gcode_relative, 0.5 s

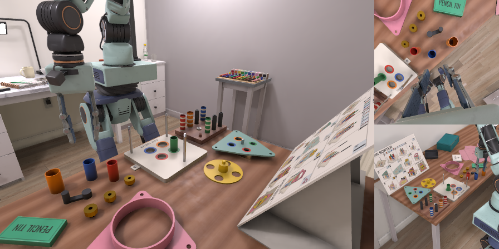R 400 -310 900, -1 0 -100, -38 -92 1, 45. Base. Camera 953 -460 1153, -65 64 -40, 70 72 2

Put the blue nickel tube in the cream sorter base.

M100 (base) 16.4 -44.7 4.8
